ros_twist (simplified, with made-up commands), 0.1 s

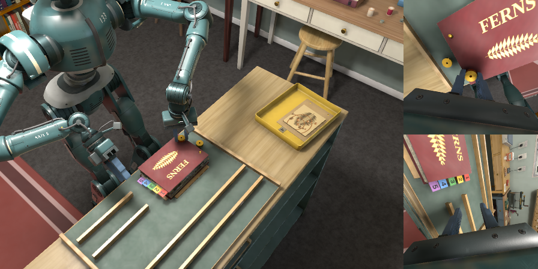R 483 -232 122, 79 0 -61, 61 0 79, 43. L 486 27 76, 1 0 -100, -62 -78 -1, 25. Base. Camera 1084 -568 1085, -42 49 -76, 76 64 0

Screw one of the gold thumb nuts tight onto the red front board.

right_twist: {linear: {x: 0.000, y: 0.000, z: 0.000}, angular: {x: 0.00, y: 0.00, z: 0.00}}
right_gripper: {position: 0.043}
left_twist: {linear: {x: 0.003, y: 0.002, z: 0.000}, angular: {x: -0.02, y: 0.00, z: -2.08}}
left_gripper: {position: 0.000}
cmd_vel: {linear: {x: 0.000, y: 0.000}, angular: {z: 0.00}}
